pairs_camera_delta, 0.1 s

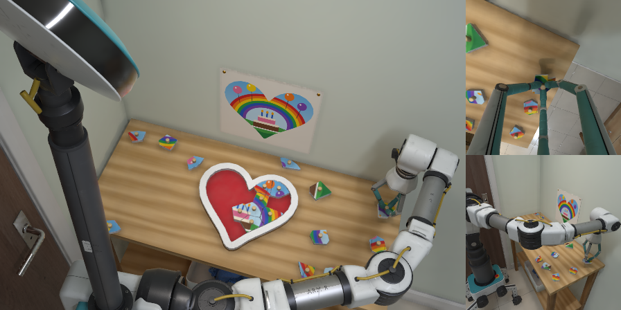R 460 157 1617, -2 56 83, 91 35 -22, 8, tips 0 -11 198, 9 5 199, -8 4 199. Base. Camera 1472, 2 -57 -82

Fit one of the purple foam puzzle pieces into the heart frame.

position x=-55 y=-14 z=-6 rotation rx=+0.0 ry=-1.8 rz=-2.5 grip=-8 thumb thumb_x=+0 thumb_y=+8 thumb_z=-2 index index_x=-11 index_y=-6 index_z=-4 middle middle_x=+10 middle_y=-6 middle_z=-4 | base forward=+0 left=+0 turn_left=+0.0
